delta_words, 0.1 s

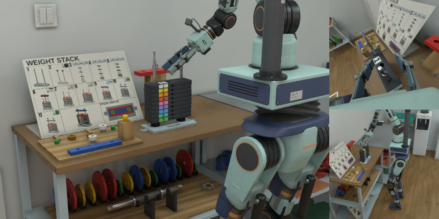R 20 288 1604, -75 63 -20, -26 0 97, 75. Base. Camera 502, 0 27 96, 100 0 0

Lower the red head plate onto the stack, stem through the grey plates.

R left 4 up 13 away 8 cw 9 tipright 1 B500500500
